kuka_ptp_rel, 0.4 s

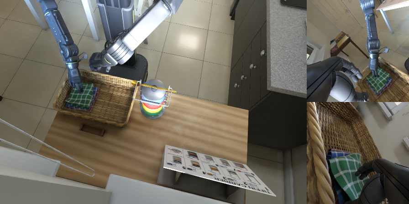R joints 17 9 -54 55 -17 -23 35, 475 -46 48, 19 -12 -97, 83 55 9, 56, tips 12 5 104, 20 73 105, 5 73 105, -8 34 55, -18 33 50. L joints 88 43 -113 82 -45 51 98, 516 160 357, 0 -4 -100, 11 99 -4, 29, tips 13 -18 105, 20 -60 106, 6 -60 105, -8 -34 55, -18 -33 50. Torso joints 943. Base. Camera 945 436 1069, -42 -5 -91, -21 98 4

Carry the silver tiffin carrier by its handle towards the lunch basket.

R: PTP_REL {A1 -0.39, A2 1.47, A3 -0.58, A4 3.54, A5 1.55, A6 -2.11, A7 -0.82}
R: GRIP(56.2)
